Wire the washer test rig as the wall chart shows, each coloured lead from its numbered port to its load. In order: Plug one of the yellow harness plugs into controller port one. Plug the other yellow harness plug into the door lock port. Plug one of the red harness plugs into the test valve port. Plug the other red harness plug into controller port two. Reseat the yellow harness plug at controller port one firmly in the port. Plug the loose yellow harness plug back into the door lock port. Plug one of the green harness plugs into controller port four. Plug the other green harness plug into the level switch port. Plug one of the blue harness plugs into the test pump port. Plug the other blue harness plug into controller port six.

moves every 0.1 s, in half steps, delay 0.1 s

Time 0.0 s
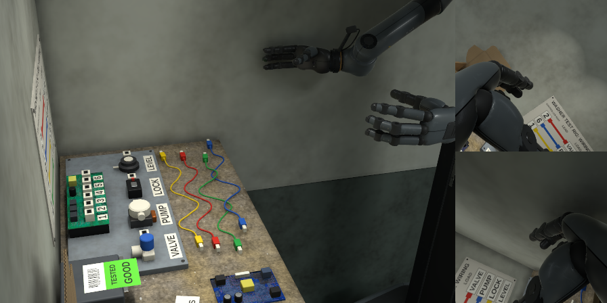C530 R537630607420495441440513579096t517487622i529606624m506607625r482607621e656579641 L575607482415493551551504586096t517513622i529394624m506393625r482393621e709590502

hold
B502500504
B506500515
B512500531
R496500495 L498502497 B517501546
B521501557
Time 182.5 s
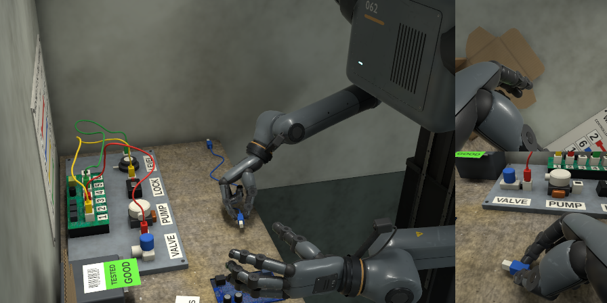C530 R510689516513585449401509490000t523535624i525559625m506544567r487540559e607624577 L517645428421493561561504579096t517513622i529394623m506393625r482393621e653629432

R465450497533492509500e469522499
R460456498533494509500e461528493
R456462499532494508500e453532489
R453466499533492507500
R453470499535492508500
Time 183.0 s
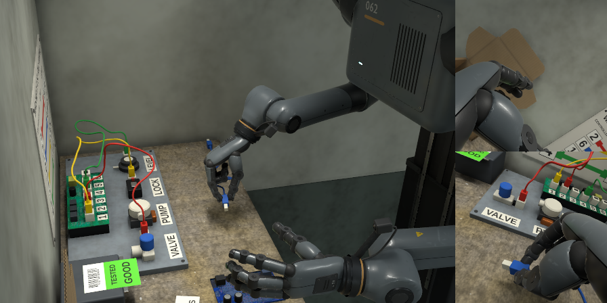C530 R499677517507598479401504485000t523535624i525559625m506544567r487540559e596632575 L517645428421493561561504579096t517513622i529394623m506393625r482393621e653629432

R450474499533494509500
R449474500533494509500e439530472
R449476500535492508500e436526471
R448478498535492508500
R448480498533492509500
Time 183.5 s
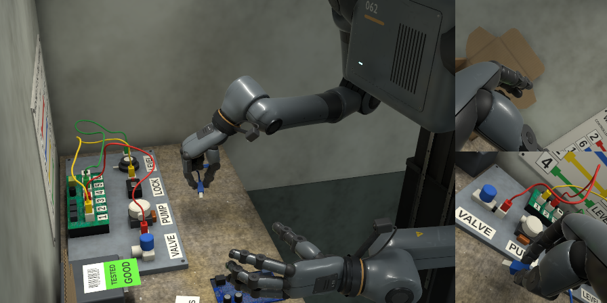C530 R485670518499599512402501479000t523535624i525559625m506544567r487540559e578640569 L517645428421493561561504579096t517513622i529394623m506393625r482393621e653629432

R447482501532492508500
R447482501532494508500
R446484500533494509500
R446486500535492508500
R446490500533492509500
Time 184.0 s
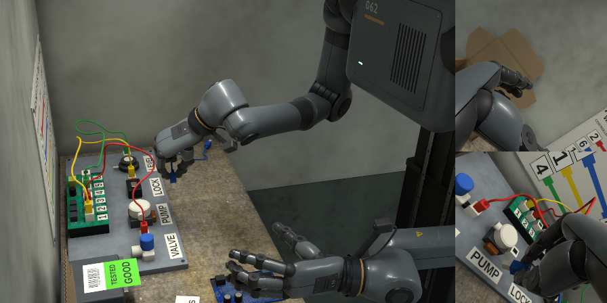C530 R470665519489590542404500473000t523535624i525559625m506544567r487540559e558641565 L517645428421493561561504579096t517513622i529394623m506393625r482393621e653629432

R446496502533494509500
R447506501533494509500
R452516500532492508500
R462534500532492508500
R473548501529494508500
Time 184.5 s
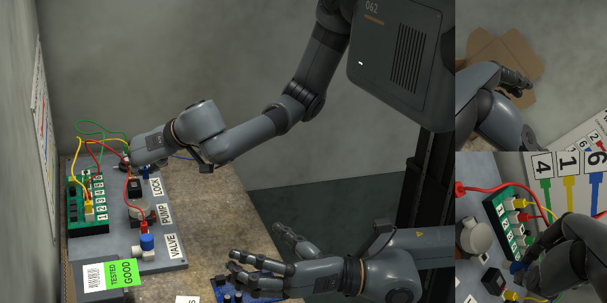C530 R455666520478571567406502467000t523535624i525559625m506544567r487540559e545639562 L517645428421493561561504579096t517513622i529394623m506393625r482393621e653629432

R484550500522494505500
R493544501515494506500
R497526500508496504500
hold
hold
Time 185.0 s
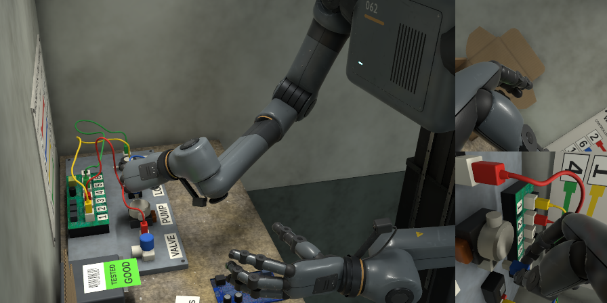C530 R451676520472558577407503464000t523535624i525559625m506544567r487540559e542639561 L517645428421493561561504579096t517513622i529394623m506393625r482393621e653629432

hold
hold
hold
R503504500502502499500
R503510500504502499500
R502512499
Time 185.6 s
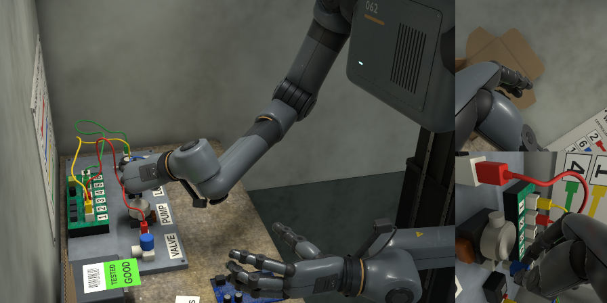C530 R452677520473557578407504465000t523535624i525559625m506544567r487540559e542639561 L517645428421493561561504579096t517513622i529394623m506393625r482393621e653629432

R502512499
R500510500
R500510500
R500510500
R500510500
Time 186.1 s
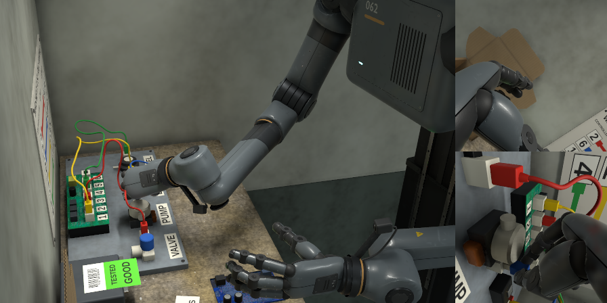C530 R452680520473557578407504465000t523535624i525559625m506544567r487540559e542639560 L517645428421493561561504579096t517513622i529394623m506393625r482393621e653629432

R501510502
R501510502
hold
R500506503
hold
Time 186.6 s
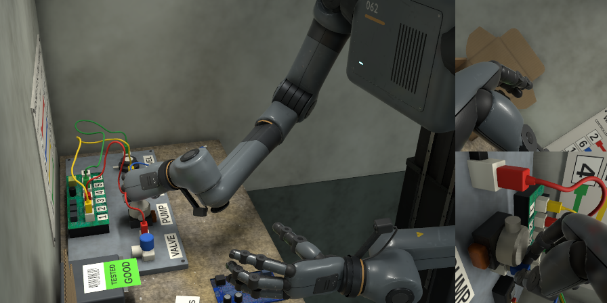C530 R452681520473557578407504465000t523535624i525559625m506544567r487540559e542639560 L517645428421492561561504579096t517513622i529394623m506393625r482393621e653629432

hold
R501510504
R501516507
R502518509
R500522510
R500526513
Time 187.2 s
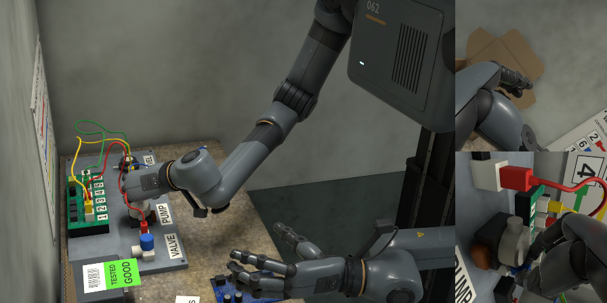C530 R452682520472556578407503464000t522535624i525559625m506544567r487540559e542639560 L518645428421492561561504579096t517513622i529394623m506393625r482393621e653629432

R501528514e498498507
R502524512
R501524514
R501524514
R500522513
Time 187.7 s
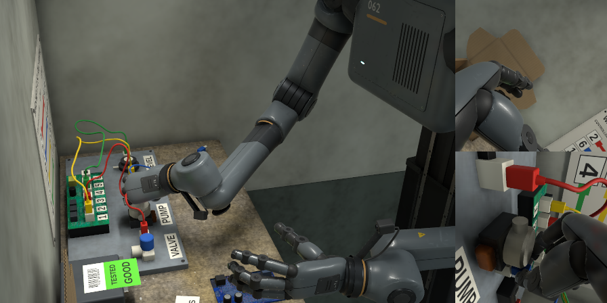C530 R452683520472557577407502464000t522536624i525559625m506544567r487540559e542639560 L518645427421492561561504579096t517513622i529394623m506393625r482393621e653629432

R501512507
R500500503
R501496502 L495500504
R500496500 L498500501
R500496500
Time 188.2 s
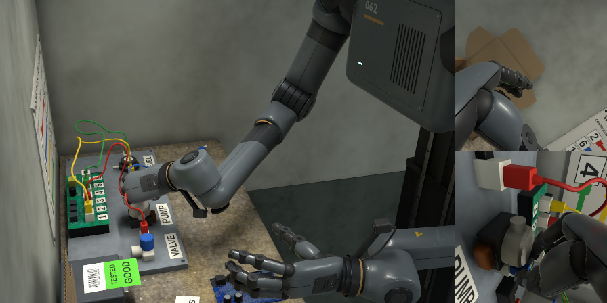C530 R452682520473557578407504465000t523535624i525559625m506544567r487540559e542639560 L517645428421493561561504579096t517513622i529394623m506393625r482393621e653629432

hold
hold
hold
Rt492492500i500505500m500500506r500499506
Rt491489499i501509500
Rt489487499i501510500m500500506r500500506
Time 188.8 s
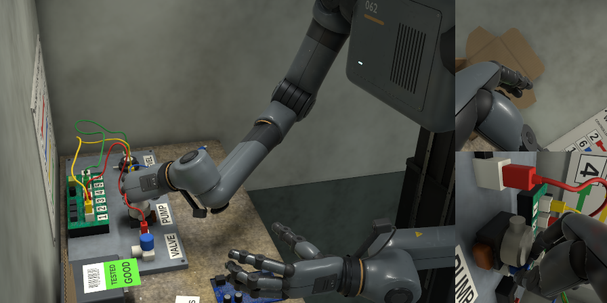C530 R452682520473557578407504465002t522533624i525561625m506543570r487540562e542639560 L517645428421493561561504579096t517513622i529394623m506393625r482393621e653629432

Rt494491499m500501504r500501504
Rt500499500i500501500r500501502
Ri500498500m500500501 L500500500
Rt503503501i500497500
hold
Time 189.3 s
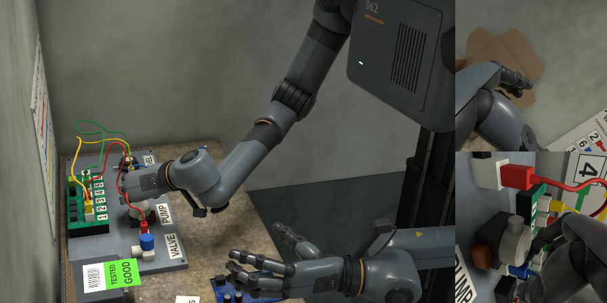C530 R452682520473557578407504465014t515525623i525567625m506544575r487540567e542639560 L517645428421493561561504579096t517513622i529394623m506393625r482393621e653629432

hold
hold
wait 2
R503492495
R509480485
R522466485
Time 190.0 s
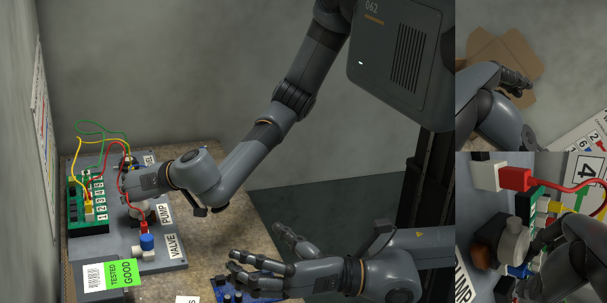C530 R453680519473557578407504465012t516526624i525566625m506544575r487540567e542639560 L517645428421493561561504579096t517513622i529394623m506393625r482393621e653629432

R540450496
R554446516501504502500
R563452537500512503500
R565466556498522504500
R562478571498528507500e546500535
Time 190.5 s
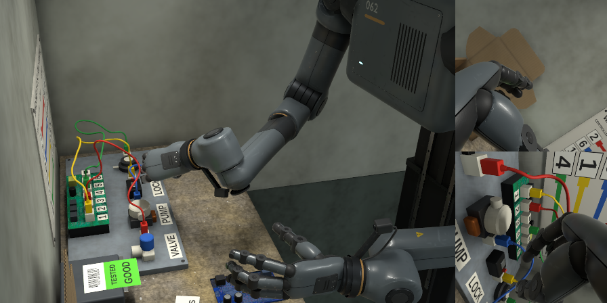C530 R468668525478558579404502472012t517526624i525566625m506544575r487540567e552640566 L517645428421492561561504579096t517513622i529394623m506393625r482393621e653629432

R552490581497532510500
R540502588497536510500
R528508593497536510500
R519512595496536511500
R512516595496536511500
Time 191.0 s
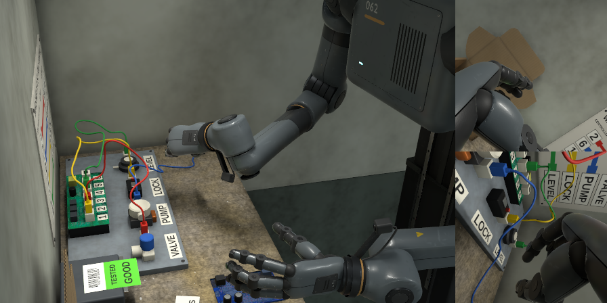C530 R478668550499560580400492504012t517526624i525566625m506544575r487540567e564639575 L517645428421492561561504579096t517513622i529394623m506393625r482393621e653629432

R509518595496534508500
R508518596496534508500e517492518
R508518596496534508500e514492517
R508518596497534510500e512494511
R509520595496534511500e511496507
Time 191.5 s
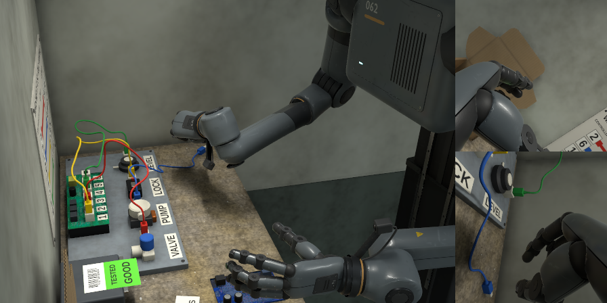C530 R481673576519564574408485537012t517526624i525566625m506544575r487540567e569637579 L517645428421493561561504579096t517513622i529394623m506393625r482393621e653629432

R507524589495532509500e505498503
R508532581496530508500
R507538561498526507500
R503540533499518506500
R503532513500510503500
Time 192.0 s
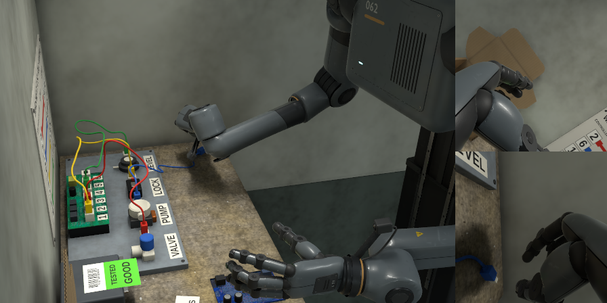C530 R483682595533569565423480560012t517526624i525566625m506544575r487540567e569637578 L517645428421493561561504579096t517513622i529394623m506393625r482393621e653629432

R501516502
hold
hold
hold
R498514501
R500528503498498501500
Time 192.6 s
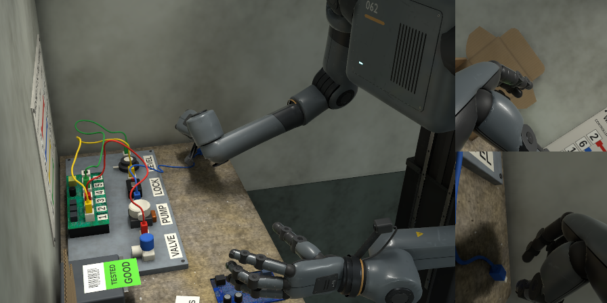C530 R483685595534569564424480561012t517526624i525566625m506544575r487540567e568638577 L517645428421492561561504579096t517513622i529394623m506393625r482393621e653629432

R501532502
R504532502
R502526503
R502520503
R501510502
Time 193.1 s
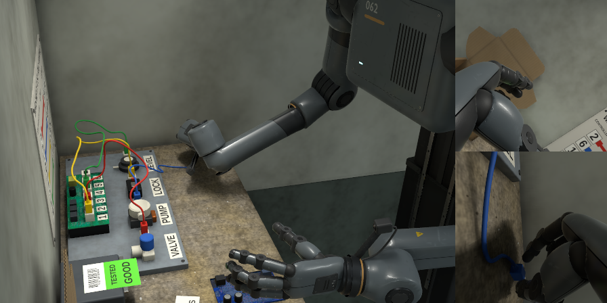C530 R483693596533569564423480561012t517526624i525566625m506544575r487540567e568638576 L517645428421493561561504579096t517513622i529394623m506393625r482393621e653629432

hold
R500500500
hold
Rt500502500i500498500
Rt500505500i499496500
hold
Rt500505500i499496500
Rt500505500i499496500
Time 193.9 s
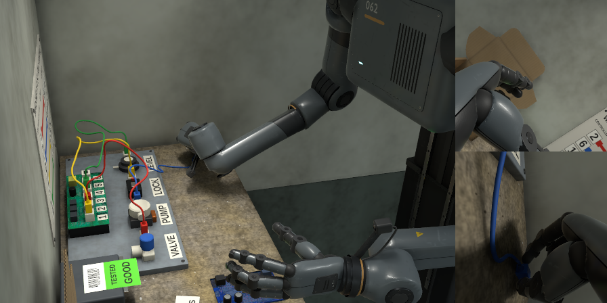C530 R483694596533570564423480561006t517530624i525563625m506544575r487540567e568638576 L517645428421493561561504579096t517513622i529394623m506393625r482393621e653629432

Rt500505500i499496500
Rt500505500i499495500
Rt501505498i500495498
Rt502516494i499484493m500500498r500500498
Rt504526488i498475487m500500497r500500497
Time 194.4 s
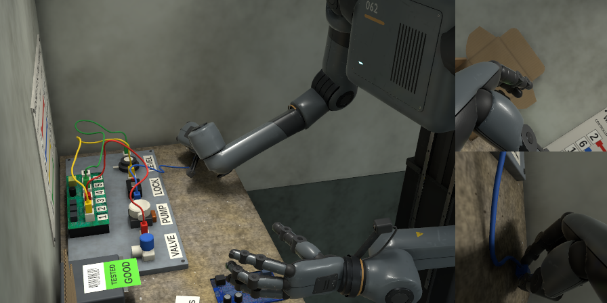C530 R483694596533569564423480561001t516534624i525559625m506544575r487540567e568638576 L517645428421492561561504579096t517513622i529394623m506393625r482393621e653629432

Rt505529487i498473486
Rm500500497r500500497
Rm500500497r500500497
Rt509526489i498473486m500500497
Rt510526489m500500497r500500497
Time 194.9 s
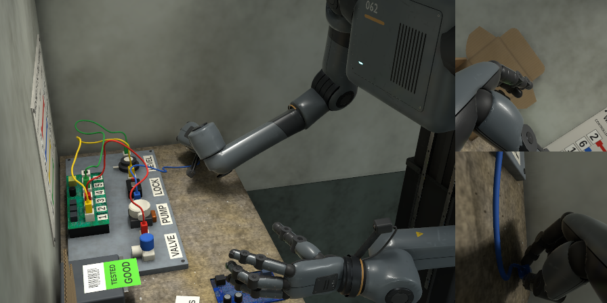C530 R483694596533569564423480561000t512538622i524558624m506544570r487540562e568638576 L517645428421493561561504579096t517513622i529394623m506393625r482393621e653629432

Rt514525489
Rt515525489m500500498
hold
Rt513526488
Rt511527488
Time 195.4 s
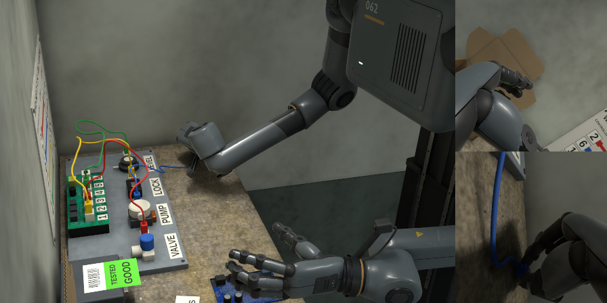C530 R483694596533569564423480561000t519535623i525558624m506544567r487540560e568638576 L517645428421493561561504579096t517513622i529394623m506393625r482393621e653629432

Rt509528488
hold
hold
hold
hold
R492478493490496500500
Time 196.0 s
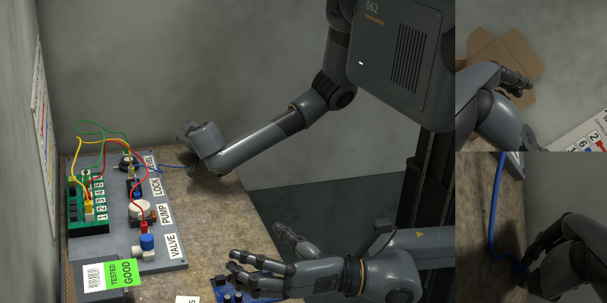C530 R483694596533569564423480561000t520535624i525558624m506544567r487540560e568638576 L517645428421492561561504579096t517513622i529394623m506393625r482393621e653629432

R482454487481490502500
R477446480475486504500e515490522
R474448477471484505500
R473454476468484505500
R474462474467482503500
